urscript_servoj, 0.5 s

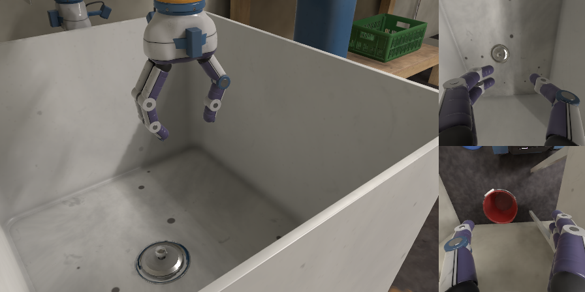R joints 126 -15 95 16 -30 -91, 550 -145 174, 0 -1 -100, 1 100 -1, 126, tips 0 -75 146, 12 74 147, -12 74 147. L joints 134 12 94 -13 -39 -6, 565 294 244, 1 0 -100, -99 13 -1, 60, tips 0 39 145, 12 -38 147, -12 -38 146. Torso joints 602. Camera 818 691 502, -52 -66 -54, -79 62 1
servoj([2.2020, -0.2542, 1.6525, 0.2712, -0.5296, -1.5819]) # right
rq_move(0) # right
set_thumb([0.000, -0.075, 0.146]) # right
set_index([0.012, 0.074, 0.147]) # right
set_middle([-0.012, 0.074, 0.147]) # right
servoj([2.3419, 0.2119, 1.6440, -0.2294, -0.6740, -0.1082]) # left
rq_move(134) # left
set_thumb([0.000, 0.039, 0.145]) # left
set_index([0.012, -0.038, 0.147]) # left
set_middle([-0.012, -0.038, 0.146]) # left
set_torso([0.602])

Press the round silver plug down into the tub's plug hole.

servoj([2.2008, -0.2539, 1.6509, 0.2695, -0.5293, -1.5803]) # right
servoj([2.4855, 0.2244, 1.7443, -0.2638, -0.7307, -0.0737]) # left
rq_move(133) # left
